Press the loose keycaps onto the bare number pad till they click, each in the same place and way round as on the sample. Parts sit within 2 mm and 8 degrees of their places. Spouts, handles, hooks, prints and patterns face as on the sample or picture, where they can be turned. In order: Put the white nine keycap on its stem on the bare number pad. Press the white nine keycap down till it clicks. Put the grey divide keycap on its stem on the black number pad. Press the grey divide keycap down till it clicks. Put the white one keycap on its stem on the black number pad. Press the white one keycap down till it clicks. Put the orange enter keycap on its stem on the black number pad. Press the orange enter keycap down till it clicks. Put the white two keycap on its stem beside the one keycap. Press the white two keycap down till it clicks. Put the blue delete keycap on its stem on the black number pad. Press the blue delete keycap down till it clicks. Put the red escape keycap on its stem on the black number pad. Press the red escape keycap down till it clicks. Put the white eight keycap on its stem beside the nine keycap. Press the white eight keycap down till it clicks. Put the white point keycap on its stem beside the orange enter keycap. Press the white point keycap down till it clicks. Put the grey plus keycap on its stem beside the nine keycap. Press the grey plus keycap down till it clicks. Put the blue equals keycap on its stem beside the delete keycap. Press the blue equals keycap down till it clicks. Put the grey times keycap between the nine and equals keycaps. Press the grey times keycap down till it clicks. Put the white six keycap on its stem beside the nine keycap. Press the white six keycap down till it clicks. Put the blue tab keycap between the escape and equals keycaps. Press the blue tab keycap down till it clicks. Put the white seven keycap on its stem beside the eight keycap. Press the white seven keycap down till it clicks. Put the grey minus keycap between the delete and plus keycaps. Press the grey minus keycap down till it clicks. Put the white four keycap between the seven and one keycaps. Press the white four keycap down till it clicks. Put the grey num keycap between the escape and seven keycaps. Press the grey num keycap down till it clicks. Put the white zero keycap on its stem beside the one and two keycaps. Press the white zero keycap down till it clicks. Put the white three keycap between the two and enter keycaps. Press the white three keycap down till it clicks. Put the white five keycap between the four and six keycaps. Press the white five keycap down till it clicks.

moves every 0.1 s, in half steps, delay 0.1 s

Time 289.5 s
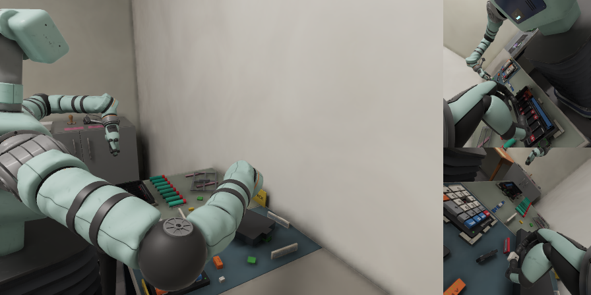C518 R499609411501600501447500585005t515526591i515550592m506537555e485562326 L401586489500600500445500583017t514481591i514440592m505463562e319545523

R436498489499432501500t501504498m500501499
R437498490499432501500
R437498490499432501500
R437498490499432501500
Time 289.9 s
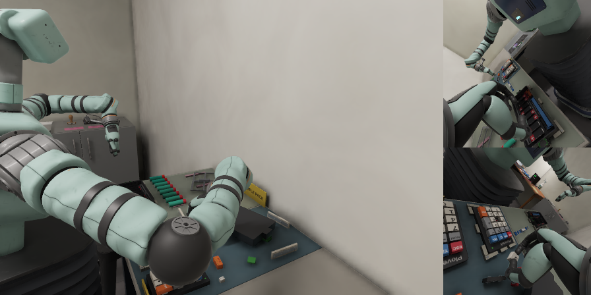C518 R487609409501600500415500553005t515526590i515550592m506538554e487564329 L401586489500600500445500583017t514481591i514440592m505463562e319545523

R437498490499432501500
R437498490500432500500
R439498489500434500500
R439498489499434501500
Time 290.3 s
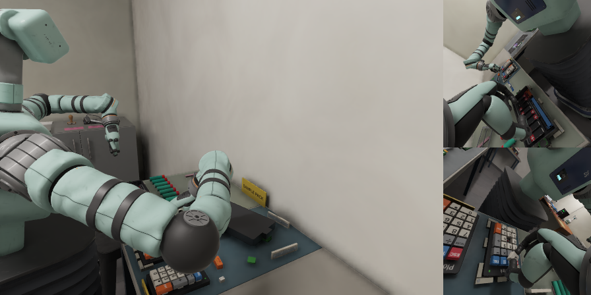C518 R472609407501600501400501498005t515526590i515550592m506538554e490566338 L401586489500600500445500583017t514481591i514440592m505463562e319545523

R442500492499436501500
R447504492500444500500
R460514493500458500500
R474524495499474501500e496528524
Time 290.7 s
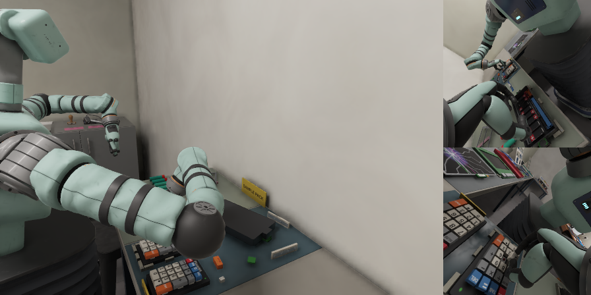C518 R461610406501600501409501459005t515526590i515550592m506538554e492567346 L401586490500600500445500583017t514481591i514440592m505463562e319545523

R487526496499488501500e493530513
R496524496500496500500
R500514497
R500506500
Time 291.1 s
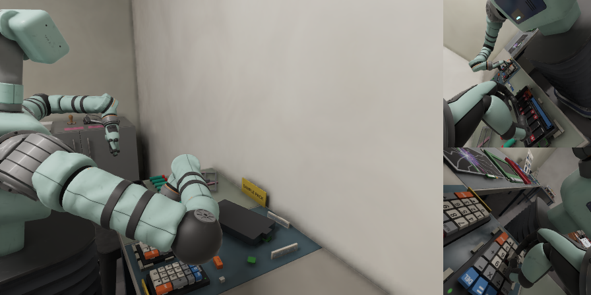C518 R459616405500600500413500451005t515526590i515550592m506538554e491573348 L401586489500600500445500583017t514481591i514440592m505463562e319545523

hold
hold
hold
R500500497
R498502496500498500500
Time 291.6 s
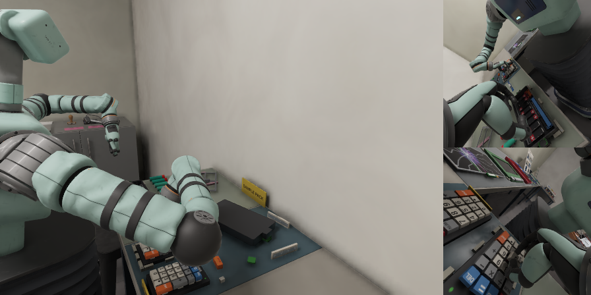C518 R459617405500600500413500451005t515526590i515550592m506538554e491573348 L401586490500600500445500583017t514481591i514440592m505463562e319545523

R498504496
R499504499
R500504500
hold
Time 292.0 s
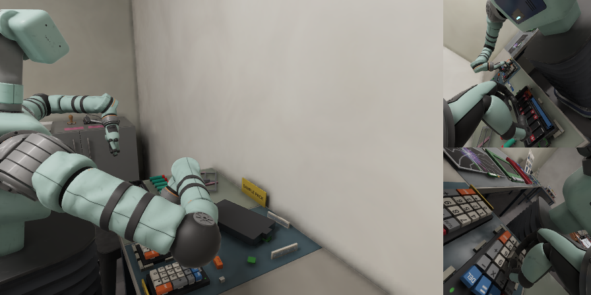C518 R459618405500600500413500451005t515526590i515550592m506538554e490574348 L401586489500600500445500583017t514481591i514440592m505463562e319545523

hold
hold
R497498497500500497500t500503499i500497499
R497498497498500496500t500501500i500499500
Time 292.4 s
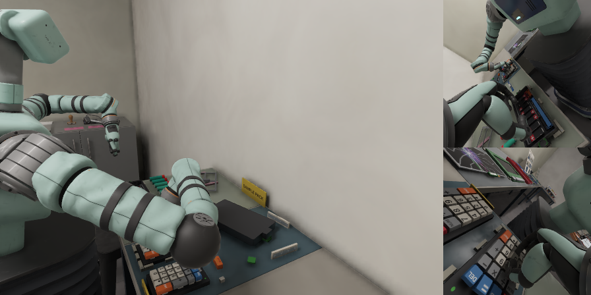C518 R459618405501600500413501451006t515525590i515549592m506538554e490574349 L401586489500600500445500583017t514481591i514440592m505463562e319545523

R499498499t500499500i500501500
R499496499i500502500
R499490499t500498500i500503500
R501486499t500497500i500503500
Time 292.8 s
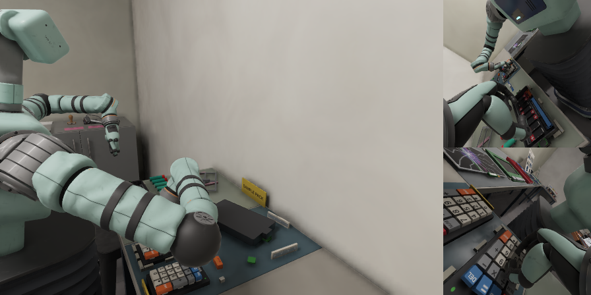C518 R459618405502600499413501451007t515524591i515551592m506538554e490574349 L401586490500600500445500583017t514481591i514440592m505463562e319545523

R506490503498500496500t499494501i499507500m500499502
R512494508495500490500t499495500i499507500m500499504
R517496511494500486500t499497500m500500505
R519498512491500483500m500500505
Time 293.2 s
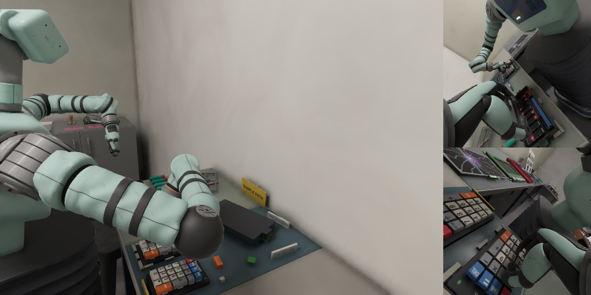C518 R461617406507600497413504450016t514519591i514558592m506537557e492572351 L401586489500600500445500583017t514481591i514440592m505463562e319545523

R513500510494500486500m500500504
R506504503497500492500
R501510499m500500502
R500514500
